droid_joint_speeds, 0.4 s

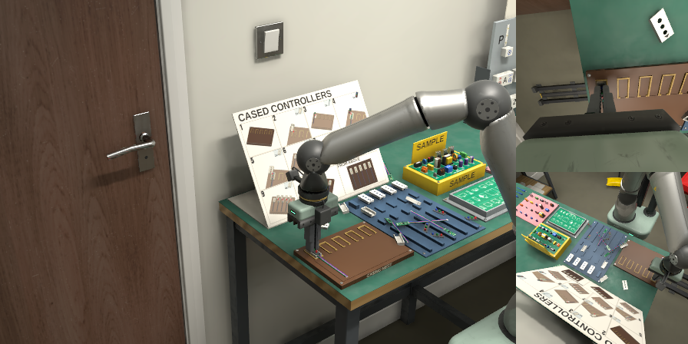R joints -21 23 25 96 -10 63 49, 428 331 31, 0 0 -100, 1 -100 0, 4. Torso joints 283. Camera -548 1130 857, 74 -50 -45, -56 -83 -2

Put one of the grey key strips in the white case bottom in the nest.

[0.00, 0.01, 0.00, 0.01, 0.00, -0.01, 0.01, 1.00, 0.000]
